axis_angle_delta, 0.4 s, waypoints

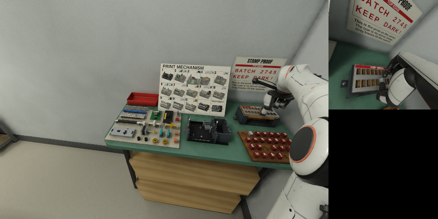R 729 -185 80, 0 1 -100, 91 -42 0, 7, tips 24 46 154, 25 87 156, 9 63 89, -15 61 80, -31 59 72. Base. Camera 25 180 535, 77 22 -60, 28 -96 0

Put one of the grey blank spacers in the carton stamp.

position: 0.0 0.2 -0.2; gripper: 1.0; thumb: 0.0 -0.1 0.0; index: 0.0 0.2 0.0; middle: 0.0 0.0 0.0; ring: 0.0 0.1 0.0; little: 0.1 0.0 0.0
base: 0.0 0.0 0.0
